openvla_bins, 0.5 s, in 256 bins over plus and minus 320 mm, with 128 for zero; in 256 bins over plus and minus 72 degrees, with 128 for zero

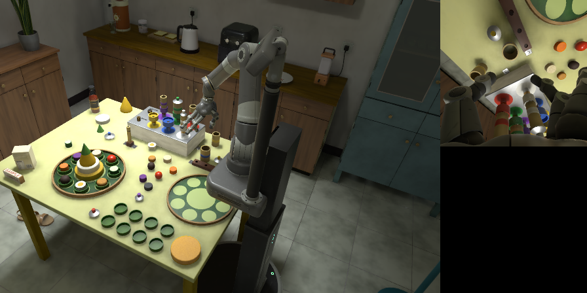R -91 -110 1900, -15 79 59, -84 22 -50, 72, tips 0 -49 176, 30 124 157, 0 46 178, -30 125 156. Base. Camera 2133, 8 -79 -60

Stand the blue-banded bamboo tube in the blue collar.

132 159 144 126 131 128 122 128 128 128 128 128 128 128 128 128 128 128 128 128 128 128
